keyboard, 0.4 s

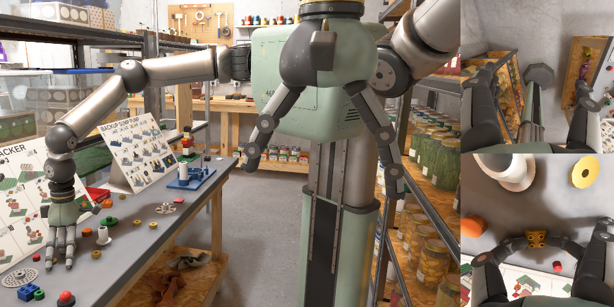R -441 500 851, 0 100 -3, 20 -3 -98, 26, tips 0 -24 128, 23 97 134, 0 19 130, -23 96 134. L 94 105 350, 0 100 1, -93 0 37, 126, tips 0 76 145, 23 -74 147, 0 -74 147, -23 -74 147. Base. Camera 502, 0 25 97, 100 -1 0

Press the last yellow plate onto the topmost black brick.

R> r15 x15 ring 0 -1 2
